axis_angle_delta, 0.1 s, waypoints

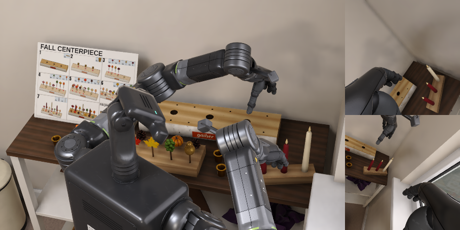R 187 -265 459, 0 1 -100, 100 0 0, 96, tips 15 -12 123, 21 106 124, 4 106 125, -13 107 122, -28 104 102. L 497 -71 400, 0 1 -100, -100 0 0, 96, tips 15 12 123, 21 -106 124, 4 -106 125, -13 -107 122, -28 -104 102. Base. Camera -636 -789 1446, 56 53 -63, 65 -75 -6

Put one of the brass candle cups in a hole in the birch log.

right position: 0.0 0.2 0.0; rotation: -0.96 0.26 0.11 0.3; thumb: 0.0 0.0 0.0; index: 0.0 0.0 0.0; ring: 0.0 0.0 0.0
left position: 0.0 0.2 0.0; rotation: -1.00 -0.06 0.03 0.4
base: -0.7 -3.5 -4.4
